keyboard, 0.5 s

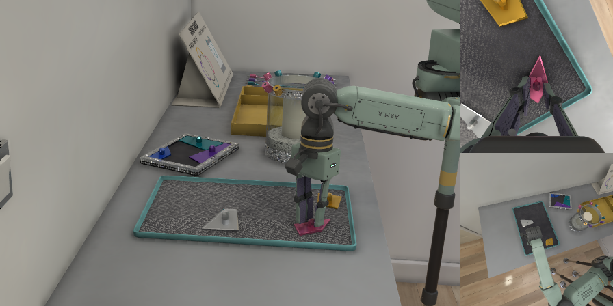R 180 625 1320, 0 100 0, 74 0 -68, 24. Base. Camera 661, 1 35 94, 100 -2 0

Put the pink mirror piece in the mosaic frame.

> f3 x24
